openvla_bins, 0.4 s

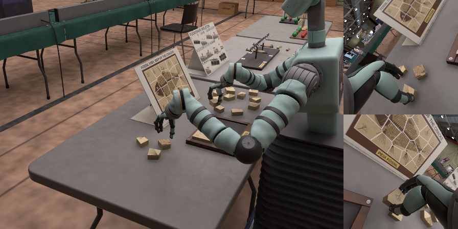R 212 -68 1745, -2 90 44, -65 -35 68, 35, tips 13 16 104, 18 64 105, 3 63 105. L -24 71 1385, -3 90 44, 68 34 -65, 51, tips 13 -7 105, 18 -71 106, 3 -70 105. Base. Camera 771, 2 -90 -44

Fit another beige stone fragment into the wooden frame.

115 161 65 130 83 106 65 128 128 128 128 128 128 128 128 128 128 128 128 128 128 128 163 128 128 128 128 128 128 128 128 128 128 128 128
